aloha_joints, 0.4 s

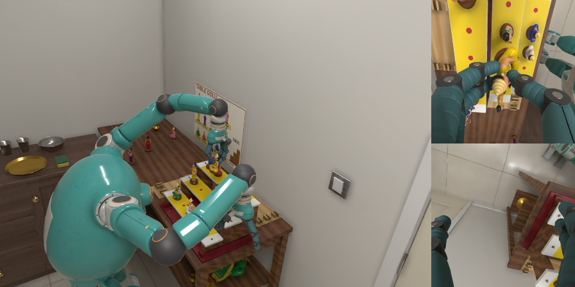R joints 104 101 -62 101 111 -108 -93, 402 -419 1139, 1 0 -100, -53 85 -1, 126, tips 0 -75 145, 12 75 146, -12 74 146. L joints 142 33 -88 66 -53 99 -102, 459 -38 1206, 1 0 -100, -97 -24 -1, 6, tips 0 12 145, 12 -11 146, -12 -13 147. Torso joints 453. Base. Camera 2 -1180 1907, 33 83 -45, 94 -34 5
[2.472, 0.575, -1.533, 1.148, -0.928, 1.733, -1.785, 0.05, 0.000, 0.012, 0.145, 0.012, -0.011, 0.146, -0.012, -0.013, 0.147, 1.808, 1.754, -1.083, 1.758, 1.937, -1.888, -1.616, 1.00, 0.000, -0.075, 0.145, 0.012, 0.075, 0.146, -0.012, 0.074, 0.146, 0.453, 0.000, 0.000, 0.000]

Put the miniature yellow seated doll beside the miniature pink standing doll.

[2.471, 0.580, -1.532, 1.153, -0.928, 1.732, -1.785, 0.00, 0.000, 0.001, 0.140, 0.012, -0.005, 0.144, -0.012, -0.002, 0.143, 1.809, 1.751, -1.082, 1.760, 1.936, -1.891, -1.611, 1.00, 0.000, -0.076, 0.145, 0.012, 0.074, 0.146, -0.012, 0.074, 0.147, 0.453, 0.002, -0.019, -0.039]
